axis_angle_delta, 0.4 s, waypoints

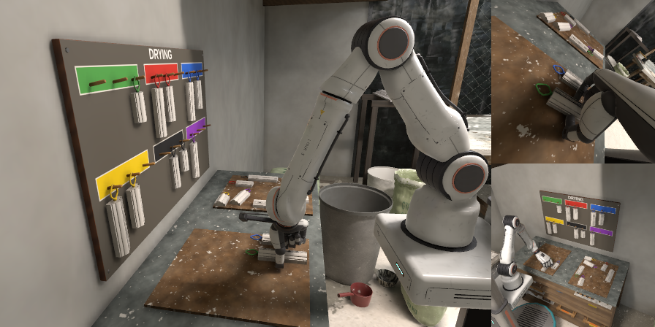R 464 -79 788, -1 -1 -100, -10 -100 1, 24, tips 23 34 156, 24 98 156, 9 62 97, -14 57 87, -30 57 78. Base. Camera 490 741 1382, 9 -94 -32, -100 -9 -1

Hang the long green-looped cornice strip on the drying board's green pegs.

position: 0.5 0.1 2.2; rotation: 0.16 -0.99 0.04 1.0; gripper: 1.0; thumb: 0.1 1.0 -0.4; index: 0.1 -0.8 -0.3; middle: 0.0 0.0 -0.6; ring: 0.0 0.1 -0.6; little: 0.0 0.2 -0.4
